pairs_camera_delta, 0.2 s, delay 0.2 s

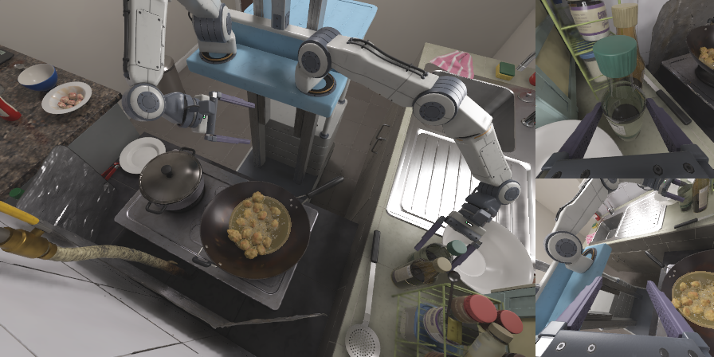R -53 -141 629, 76 1 65, -13 98 14, 80. L 464 222 688, -58 80 18, -72 -60 36, 77. Camera 1674, -1 -51 -86

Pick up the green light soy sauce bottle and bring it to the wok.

R: position x=+0 y=+0 z=+0 | L: position x=+0 y=-6 z=-10 grip=-23
